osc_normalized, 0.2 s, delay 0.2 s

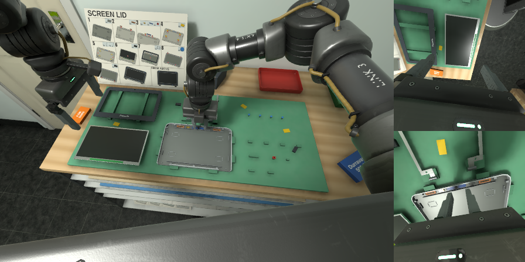R 502 -68 54, 0 0 -100, -24 -97 0, 30. L 477 250 234, 0 0 -100, -94 34 0, 110. Base. Head -7 58. Camera 119 -8 627, 53 -7 -85, -13 -99 0

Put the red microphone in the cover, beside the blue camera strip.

[-0.152, -0.234, 0.014, 0.001, 0.010, 0.013, 0.60, 0.000, 0.000, 0.000, 0.000, 0.000, 0.000, -1.00, 0.000, 0.000, 0.000, 0.000, 0.000]
